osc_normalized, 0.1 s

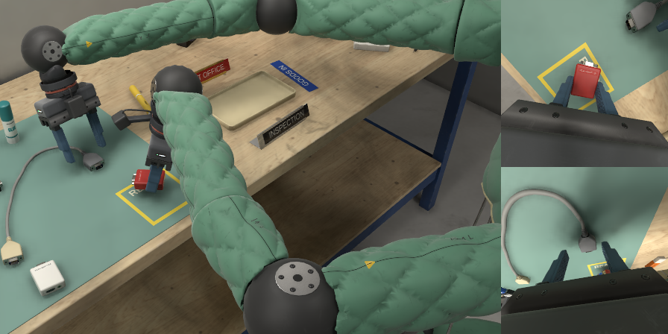R 973 -139 40, -26 27 -93, -71 -70 0, 62. L 828 -63 36, 26 0 -97, -2 -100 -1, 41. Camera 668 850 874, -2 -75 -66, -100 0 3

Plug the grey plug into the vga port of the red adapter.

[0.000, 0.000, 0.000, 0.000, 0.000, 0.000, -0.14, 0.039, -0.001, 0.000, -0.010, 0.004, -0.147, 0.44]
